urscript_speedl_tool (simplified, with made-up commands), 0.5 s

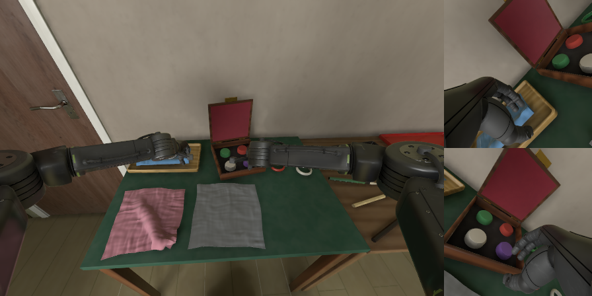R 108 483 463, 1 99 14, 10 -14 98, 30, tips 13 18 104, 20 61 105, 5 61 105, -8 34 55, -18 33 49. L -151 482 490, 1 99 14, -10 14 -98, 31, tips 13 -18 105, 20 -60 106, 5 -61 105, -8 -33 56, -18 -33 50. Base. Head 0 41. Camera 606, 0 66 75, 100 0 0

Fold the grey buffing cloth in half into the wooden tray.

right: speedl(in_tool([0.003, 0.004, 0.003, 0.01, 0.00, 0.00]), a=5)
right: rq_move(159)
right: set_thumb([0.000, 0.000, 0.000])
right: set_index([0.000, 0.000, 0.000])
right: set_middle([0.000, 0.000, 0.000])
right: set_ring([0.000, 0.000, 0.000])
right: set_little([0.000, 0.000, 0.000])
left: speedl(in_tool([-0.004, -0.004, 0.004, -0.01, 0.00, 0.00]), a=5)
left: rq_move(159)
left: set_thumb([0.000, 0.000, 0.000])
left: set_index([0.000, 0.000, 0.000])
left: set_middle([0.000, 0.000, 0.000])
left: set_ring([0.000, 0.000, 0.000])
left: set_little([0.000, 0.000, 0.000])
set_base([-0.036, -0.033, -0.004])
set_head([0.00, 0.00])
